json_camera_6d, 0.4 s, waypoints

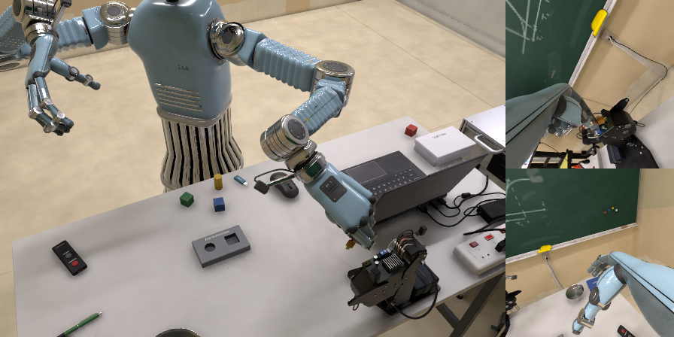R -357 -135 867, 73 55 40, -17 72 -67, 108, tips 16 23 126, 25 155 127, 7 155 127, -11 156 122, -28 156 103. L 204 133 824, 33 49 81, -61 -55 57, 0, tips 18 -77 127, 19 -93 127, 7 -73 70, -9 -65 57, -20 -58 55. Camera 940, 0 -74 -68
{"right": {"position": [-0.357, -0.135, 0.867], "rotation": [0.662, -0.423, -0.619, -0.172, 0.717, -0.675], "gripper": 0.108, "thumb": [0.016, 0.023, 0.126], "index": [0.025, 0.155, 0.127], "middle": [0.007, 0.155, 0.127], "ring": [-0.011, 0.156, 0.122], "little": [-0.028, 0.156, 0.103]}, "left": {"position": [0.204, 0.133, 0.824], "rotation": [-0.723, 0.681, -0.115, -0.608, -0.549, 0.574], "gripper": 0.000, "thumb": [0.018, -0.077, 0.127], "index": [0.019, -0.093, 0.127], "middle": [0.007, -0.073, 0.070], "ring": [-0.009, -0.065, 0.057], "little": [-0.020, -0.058, 0.055]}}

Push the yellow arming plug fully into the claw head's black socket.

{"right": {"position": [-0.356, -0.135, 0.868], "rotation": [0.661, -0.424, -0.618, -0.171, 0.718, -0.675], "gripper": 0.108, "thumb": [0.016, 0.023, 0.126], "index": [0.025, 0.155, 0.127], "middle": [0.007, 0.155, 0.127], "ring": [-0.011, 0.156, 0.122], "little": [-0.028, 0.156, 0.103]}, "left": {"position": [0.215, 0.142, 0.823], "rotation": [-0.594, 0.793, 0.133, -0.607, -0.550, 0.573], "gripper": 0.000, "thumb": [0.018, -0.087, 0.124], "index": [0.020, -0.084, 0.124], "middle": [0.007, -0.072, 0.069], "ring": [-0.010, -0.065, 0.057], "little": [-0.019, -0.059, 0.055]}}
